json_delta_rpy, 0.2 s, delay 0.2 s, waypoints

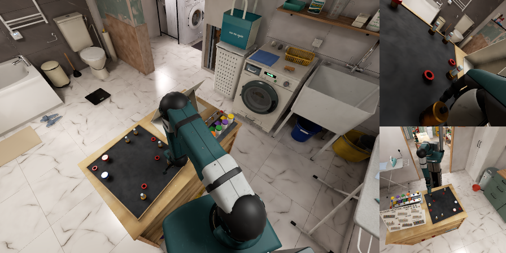R 496 117 55, 0 0 -100, 97 23 0, 30, tips 15 16 124, 16 78 126, 6 43 74. Base. Head -18 52. Camera 12 150 1001, 59 -19 -79, -31 -95 0

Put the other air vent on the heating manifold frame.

{"arm": {"position": {"x": 0.1, "y": -0.1, "z": 0.2}, "rotation": {"roll": 0.1, "pitch": 0.0, "yaw": 0.1}, "grip": 0.21, "thumb": {"thumb_x": 0.1, "thumb_y": 7.0, "thumb_z": 0.0}, "index": {"index_x": -0.7, "index_y": -9.4, "index_z": 0.0}}, "head": {"pan": 0.4, "tilt": 0.0}}
